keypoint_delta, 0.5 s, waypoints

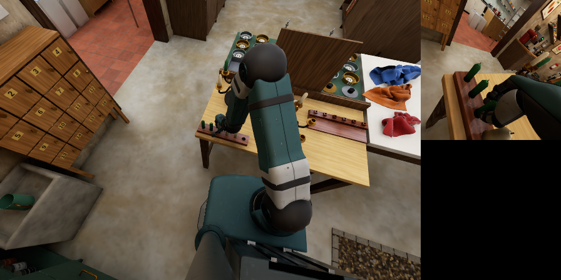R 52 814 468, 0 100 -1, -26 1 96, 15, tips 15 31 124, 24 60 126, 7 61 125. Base. Camera 886, 0 90 43, 100 0 0

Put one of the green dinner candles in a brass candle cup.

R500500500496500514504500486t502518494i498492497m499493497 B500500500
